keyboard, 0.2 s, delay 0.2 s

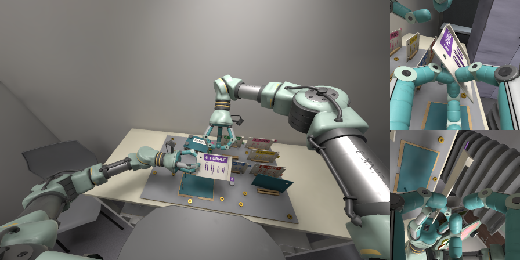R 90 393 328, -9 77 -63, -20 -64 -74, 25, tips 0 -21 132, 17 11 132, -17 11 133. L 23 457 301, 99 -1 -15, -12 -66 -74, 0, tips 0 8 132, 5 -5 132, -5 -5 131. Base. Camera 629, 0 67 75, 100 0 0

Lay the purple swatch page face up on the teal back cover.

R> d25 f13 s24 i7 e9 l6 x3 L> a29 f19 s2 k13 j2 z13
